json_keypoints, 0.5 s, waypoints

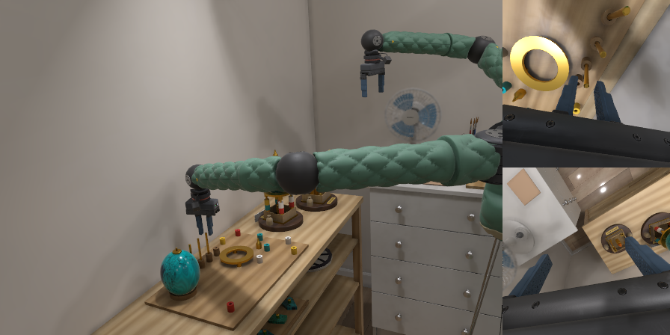R 727 -142 1329, 0 0 -100, 0 100 0, 110. L 892 669 952, 0 0 -100, 87 49 0, 26. Base. Camera -373 1497 1644, 73 -62 -30, -67 -74 -9
{"right": {"points": [726.9, -142.0, 1448.7, 726.6, -207.3, 1328.9, 726.6, -77.3, 1328.6]}, "left": {"points": [892.1, 669.6, 1072.0, 912.1, 680.7, 952.0, 872.0, 658.1, 952.1]}, "base": [0.0, 0.0, 0.000]}

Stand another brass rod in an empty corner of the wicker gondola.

{"right": {"points": [726.7, -142.0, 1448.8, 726.4, -207.2, 1328.9, 726.5, -77.2, 1328.7]}, "left": {"points": [891.8, 669.5, 1033.2, 911.9, 680.6, 913.2, 871.9, 658.0, 913.3]}}
